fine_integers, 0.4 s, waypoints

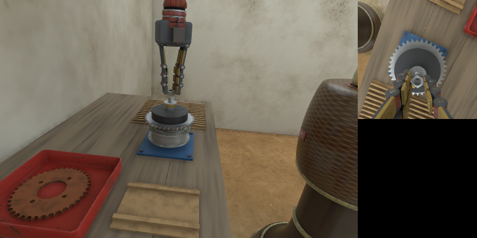R 645 175 198, 0 0 -100, 81 59 0, 21. Camera 465 744 356, 23 -89 -40, -96 -28 6
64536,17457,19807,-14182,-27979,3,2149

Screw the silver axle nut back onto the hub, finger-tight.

64494,17399,19507,-14117,-27988,48,1698
